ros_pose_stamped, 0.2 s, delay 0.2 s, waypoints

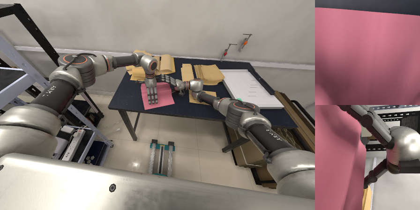R 667 46 819, -14 98 -10, -2 10 99, 108, tips 0 -40 141, 23 86 141, 0 86 141, -23 86 141. L 657 126 765, -1 0 -100, 95 30 -1, 126, tips 0 102 125, 23 -103 128, 0 -102 129, -23 -102 129. Camera 125 10 1319, 61 8 -79, 13 -99 0
right_pose: {position: {x: 0.6672, y: 0.0458, z: 0.8195}, orientation: {x: 0.054, y: -0.741, z: -0.667, w: 0.047}}
right_gripper: {position: 0.1082}
right_thumb: {thumb_x: 0.0000, thumb_y: -0.0395, thumb_z: 0.1411}
right_index: {index_x: 0.0230, index_y: 0.0859, index_z: 0.1409}
right_middle: {middle_x: 0.0000, middle_y: 0.0864, middle_z: 0.1406}
right_ring: {ring_x: -0.0230, ring_y: 0.0859, ring_z: 0.1409}
left_pose: {position: {x: 0.6568, y: 0.1258, z: 0.7646}, orientation: {x: -0.590, y: -0.808, z: 0.003, w: 0.005}}
left_gripper: {position: 0.1261}
left_thumb: {thumb_x: 0.0000, thumb_y: 0.1020, thumb_z: 0.1252}
left_index: {index_x: 0.0230, index_y: -0.1029, index_z: 0.1284}
left_middle: {middle_x: 0.0000, middle_y: -0.1020, middle_z: 0.1288}
left_ring: {ring_x: -0.0230, ring_y: -0.1022, ring_z: 0.1288}

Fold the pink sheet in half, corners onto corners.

right_pose: {position: {x: 0.6668, y: 0.0453, z: 0.8190}, orientation: {x: 0.051, y: -0.740, z: -0.669, w: 0.044}}
right_gripper: {position: 0.1087}
right_thumb: {thumb_x: 0.0000, thumb_y: -0.0397, thumb_z: 0.1403}
right_index: {index_x: 0.0230, index_y: 0.0863, index_z: 0.1407}
right_middle: {middle_x: 0.0000, middle_y: 0.0858, middle_z: 0.1412}
right_ring: {ring_x: -0.0230, ring_y: 0.0863, ring_z: 0.1407}
left_pose: {position: {x: 0.6566, y: 0.1258, z: 0.7519}, orientation: {x: -0.593, y: -0.805, z: 0.000, w: 0.001}}
left_thumb: {thumb_x: 0.0000, thumb_y: 0.1023, thumb_z: 0.1249}
left_index: {index_x: 0.0230, index_y: -0.1028, index_z: 0.1285}
left_middle: {middle_x: 0.0000, middle_y: -0.1022, middle_z: 0.1292}
left_ring: {ring_x: -0.0230, ring_y: -0.1027, ring_z: 0.1288}
